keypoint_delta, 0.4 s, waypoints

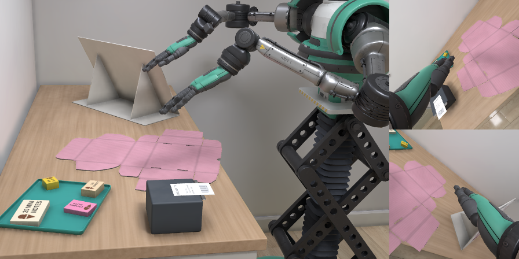R -44 341 1584, 0 100 0, -99 0 -12, 30, tips 56 104 74, 27 144 97, 4 153 102, -18 145 97, -39 119 90. L 42 356 1173, 5 100 -8, 100 -5 -5, 30, tips 56 -103 75, 27 -144 97, 4 -153 102, -18 -145 97, -39 -120 89. Base. Camera 1403, 1 31 95, 100 -5 0

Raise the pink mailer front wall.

R500500500t500500500i500500500m500500500r500500500l499504495 L489526492506492467523501497t500500499i500500500m500500500r500500500l499497497 B500500500
